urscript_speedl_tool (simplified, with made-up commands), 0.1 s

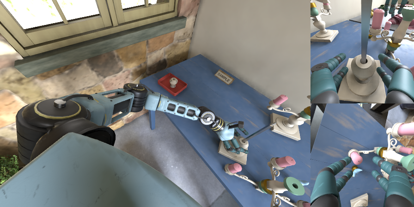R 554 487 -51, -32 93 18, -82 -37 45, 47, tips 19 -32 131, 19 31 131, -19 31 131, -19 -31 131. L 387 544 179, 81 45 -37, -41 0 -91, 72, tips 18 43 131, 19 -44 131, -19 -42 131, -19 43 131. Base. Camera 1421, 0 81 59, 100 0 0

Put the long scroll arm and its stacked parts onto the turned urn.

right: speedl(in_tool([0.000, 0.000, 0.000, 0.00, 0.00, 0.00]), a=5)
right: rq_move(148)
right: set_thumb([0.000, 0.000, 0.000])
right: set_index([0.000, 0.000, 0.000])
right: set_middle([0.000, 0.000, 0.000])
right: set_ring([0.000, 0.000, 0.000])
left: speedl(in_tool([-0.001, -0.003, -0.061, 0.00, 0.00, 0.00]), a=5)
left: rq_move(95)
left: set_thumb([0.000, 0.000, 0.000])
left: set_index([0.000, 0.000, 0.000])
left: set_middle([0.000, 0.000, 0.000])
left: set_ring([0.000, 0.000, 0.000])
set_base([0.000, 0.000, 0.00])
